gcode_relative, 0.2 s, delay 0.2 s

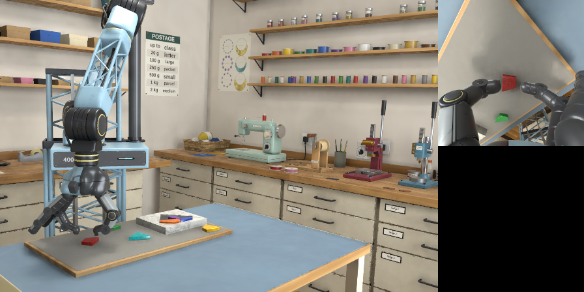R 709 -9 902, 0 1 -100, -37 -93 -1, 35, tips 0 -30 158, 30 124 157, 0 28 160, -30 125 157. Camera 1848 -9 1254, -95 29 -11, 28 96 4

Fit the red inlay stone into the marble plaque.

G91 G1 X-1.9 Y1.4 Z1.0
